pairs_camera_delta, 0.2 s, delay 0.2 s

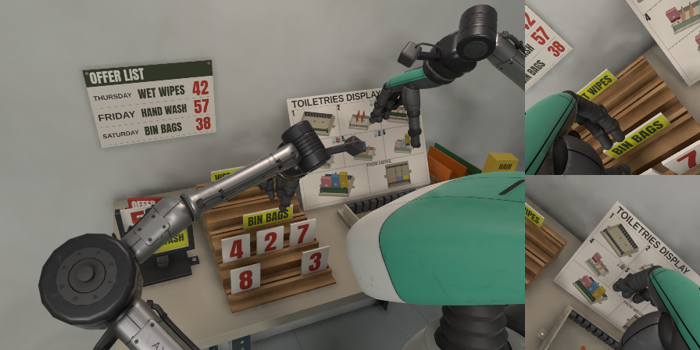R 257 -90 715, -1 85 53, -38 -49 78, 96, tips 15 -12 123, 21 106 124, 4 106 125, -13 107 122, -28 104 102. L 34 49 750, -5 79 61, 33 59 -74, 23, tips 15 -28 125, 24 -65 126, 6 -65 125, -10 -40 66, -22 -39 60. Base. Camera 598, 1 -85 -53

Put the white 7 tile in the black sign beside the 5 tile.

R: position x=+0 y=+0 z=+0 | L: position x=+31 y=+10 z=+10 rotation rx=-0.1 ry=+0.3 rz=-0.4 grip=-1 thumb thumb_x=+0 thumb_y=+0 thumb_z=+0 index index_x=+0 index_y=+0 index_z=+0 middle middle_x=+0 middle_y=+1 middle_z=+0 ring ring_x=+0 ring_y=+0 ring_z=+0 little little_x=+0 little_y=+0 little_z=+0
